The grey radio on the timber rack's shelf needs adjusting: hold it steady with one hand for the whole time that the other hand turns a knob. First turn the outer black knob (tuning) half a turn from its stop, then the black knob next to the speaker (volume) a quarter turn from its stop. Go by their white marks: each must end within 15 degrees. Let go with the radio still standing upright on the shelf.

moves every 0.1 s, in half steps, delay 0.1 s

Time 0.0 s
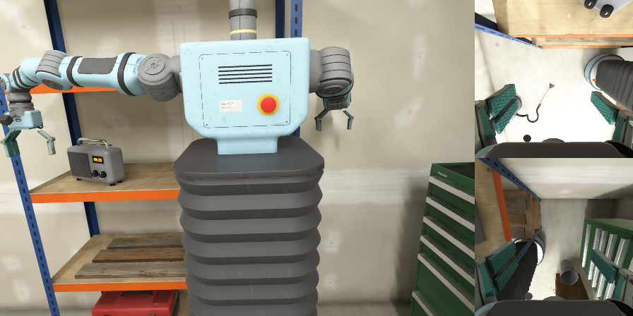C515 R604552547500600500600500498120e586513493 L328550473500600500600500498120e381487444

hold
R500502500 L500502500
R500506500e500508500 L500506500e500508500
R500514500e500516500 L500512500e499516498
R500522500e500524500 L500522500e500524500
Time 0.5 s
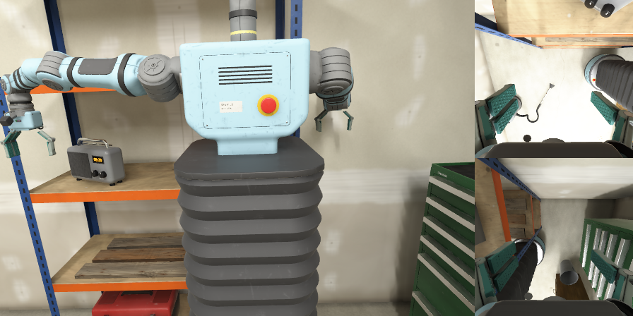C515 R604553547500600500600500498120e586514493 L328552473500600500600500498120e381487444

R500526500e500528500 L500528500e500528500
R500534500e500534500 L500534500e500534500
R500542500e500540500 L500540500e500540500
R500548500e500546500 L500546500e500544500
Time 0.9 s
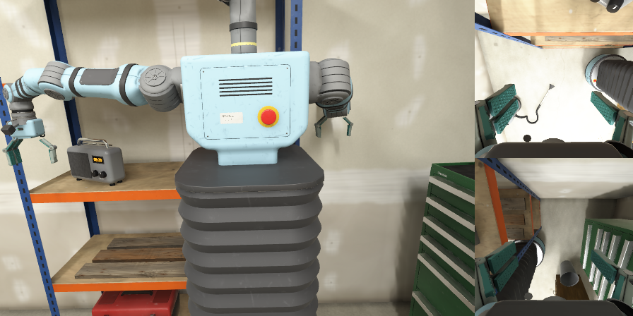C515 R604562547500600500600500498120e586523493 L328560473500600500600500498120e381496444

R500550500e501548497 L500550500e500546500
R500544500e502544499 L500546500e500544500
R502540499e500542500 L500540500e500542500
R502542499e500542500 L500542500e500542500
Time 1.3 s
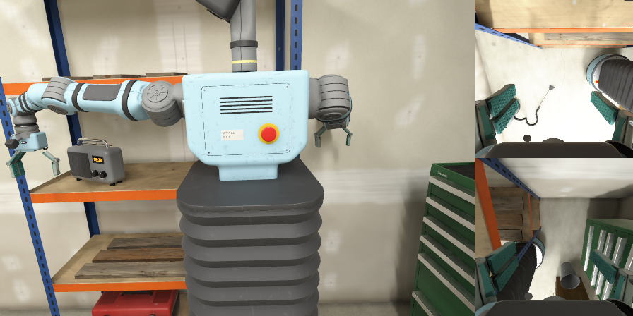C515 R604571547500600500600500498120e586530493 L328570473500600500600500498120e380503444

R500542500e500542500 L500542500e500540500
R500538500e500540500 L500536500e500538500
R500538500e500540500 L500536500e500540500
R500540500e500542500 L499540498e500542500
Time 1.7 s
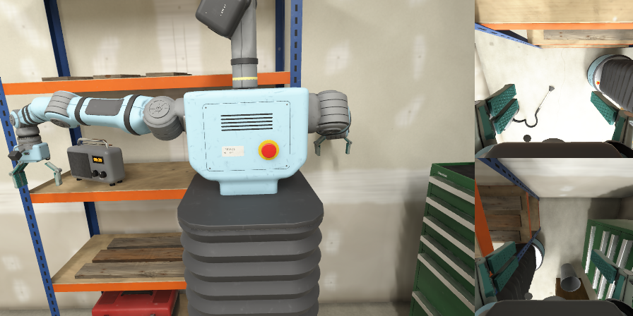C515 R604581547500600500600500498120e586542493 L328580473500600500600500498120e381515444

R500544500e500544500 L499544498e499544498
R500540500e500542500 L500542500e499542498
R500540500e500542500 L500542500e500542500
R502544499e500544500 L500544500e500542500
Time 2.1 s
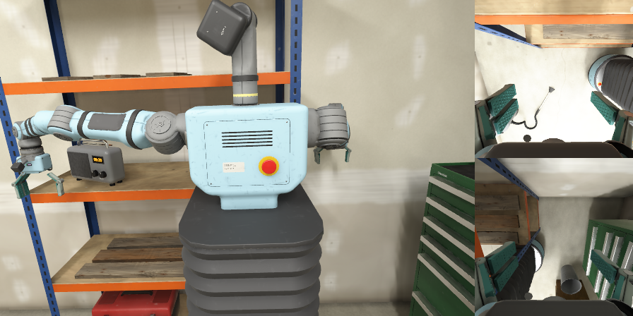C515 R604591547500600500600500498120e586551493 L328589473500600500600500498120e381525444

R502542499e500542500 L500540500e500542500
R500540500e500542500 L500540500e500542500
R499544498e500546500 L502544499e499544498
R500542500e500542500 L500542500e499542498
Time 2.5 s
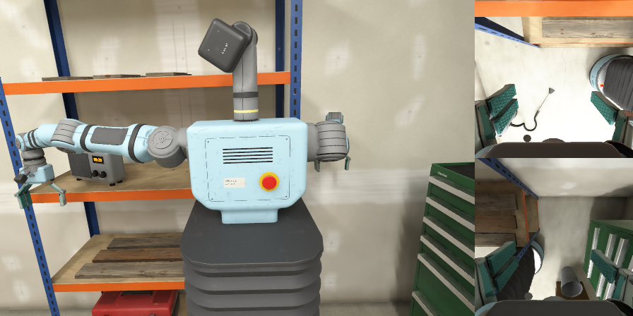C515 R604600547500600500600500498120e586561492 L328599473500600500600500498120e380534444

R500542500e500540500 L500540500e500540500
R500540500e500540500 L500538500e500540500
R500540500e500542500 L500540500e500542500
R500540500e500542500 L500540500e500542500
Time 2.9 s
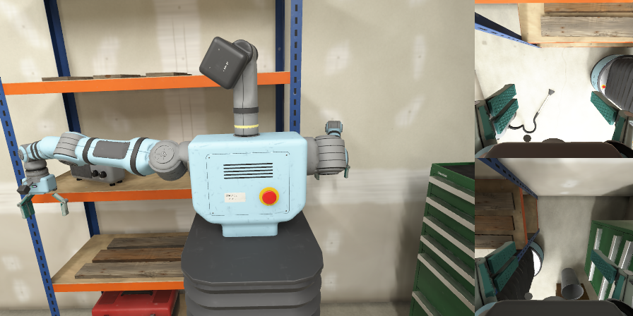C515 R604609547500600500600500498120e586570493 L328608473500600500600500498120e381543444

R502546499e500546500 L500546500e500544500
R502544499e500544500 L500544500e500542500
R500540500e500540500 L500540500e499540498
R500540500e500540500 L500540500e499540498
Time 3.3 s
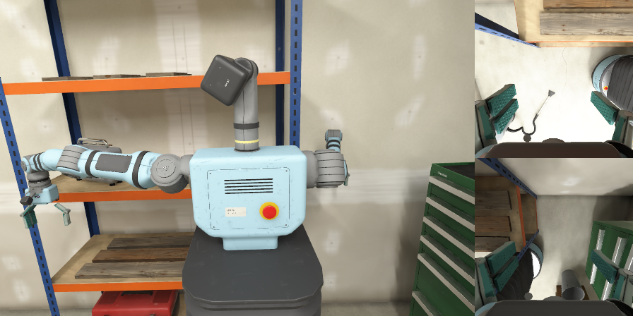C515 R604619547500600500600500498120e586580493 L328618473500600500600500498120e381553444

R500540500e500540500 L502540499e500540500
R500540500e500542500 L502540499e500540500
R500540500e500542500 L500540500e500542500
R500542500e500544500 L500542500e500544500
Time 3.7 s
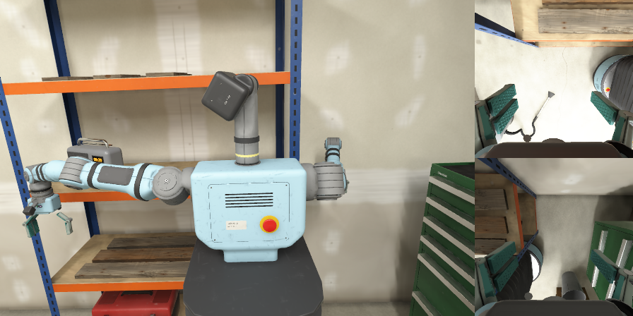C515 R604628547500600500600500498120e586589493 L328627473500600500600500498120e381562444

R500542500e500542500 L500540500e500542500
R500538500e500540500 L500538500e499540498
R500530500e501536502 L500530500e499538498
R502522499e501528502 L500522500e500528500
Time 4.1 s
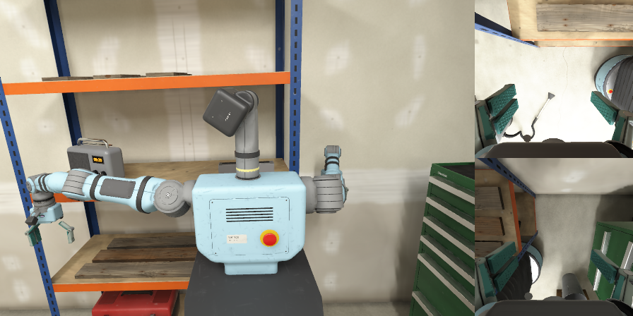C515 R604636547500600500600500498120e586597493 L328635473500600500600500498120e381571444

R502516499e500516500 L499516498e500516500
Le500506500
R499504498 L502504499
hold
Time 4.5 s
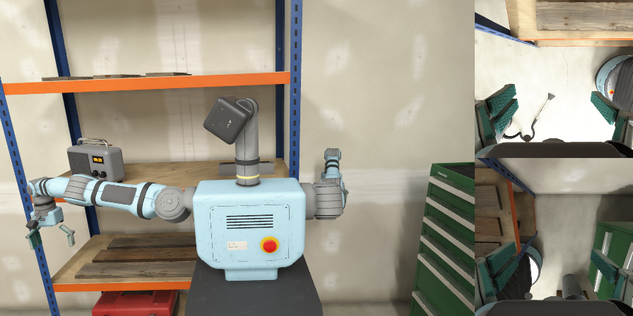C515 R604638547500600500600500498120e586600493 L328636473500600500600500498120e381573444

hold
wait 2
L499498498
L497494499503500501500
L495490498504498503500
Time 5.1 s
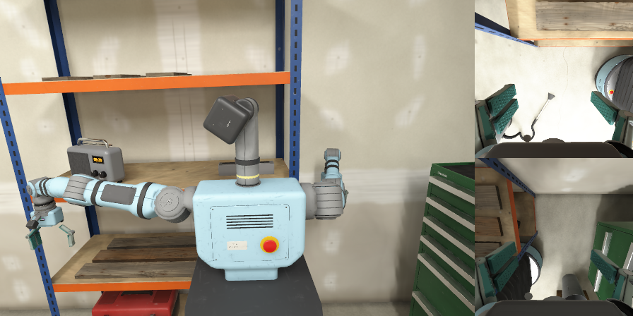C515 R604638547500600500600500498120e586600493 L328636473500600501600500498120e380573444

L494486497505496502500
L492484498505496502500
L490482499506496503500
L490480499508496502500
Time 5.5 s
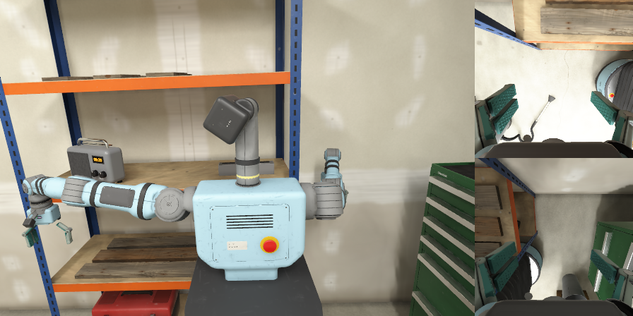C515 R604638547500600500600500498120e586600493 L326632472498600505600502501120e380573441

L490480499510494501500e496508480
L490482499511494503500e495512478
R500500500 L489482501511494503500e498512483
L490482503511492503500e497512486
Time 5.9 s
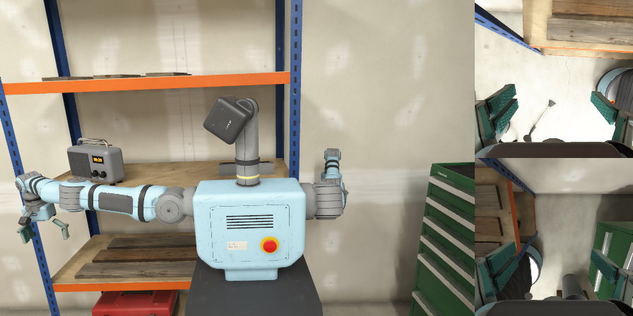C515 R604638547500600500600500498120e586600493 L323627472496599514600503506120e379574437

L492484507512490500500e499516489
L492482511513490499500e499516494
L493482513512490500500e497516499
L494480519513488499500e500518504
